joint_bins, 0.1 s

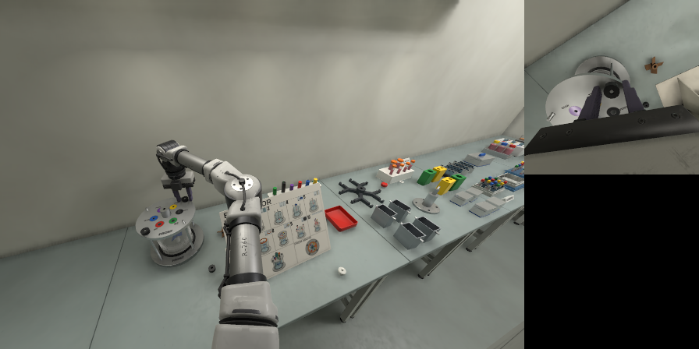R joints 22 96 -91 59 -84 92 50, 893 87 199, 0 0 -100, -22 -97 0, 38. Torso joints 689. Base. Camera 253 -30 699, 78 -28 -56, -34 -94 0

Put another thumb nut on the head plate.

128 129 128 128 128 129 128 88 128 128 128 128
